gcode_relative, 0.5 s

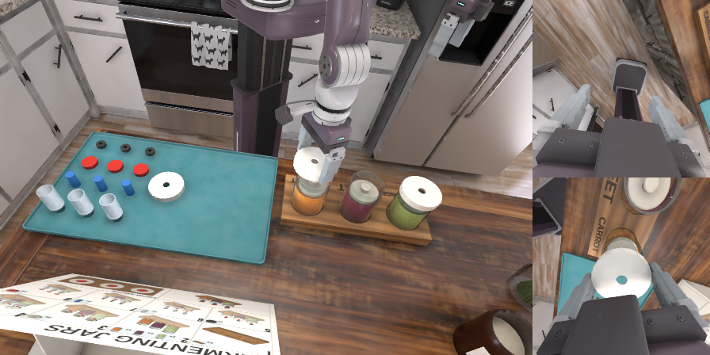R 410 -326 178, 0 -1 -100, 96 -28 0, 86. L 385 152 300, 0 0 -100, 0 -100 0, 94. Base. Camera 664 -715 641, -46 45 -76, 63 77 8

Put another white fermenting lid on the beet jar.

T1 G91 G1 X57.9 Y56.7 Z5.7 A0.1 B-0.1 C51.0 S77.0
T2 G91 G1 X0.0 Y0.3 Z-0.1
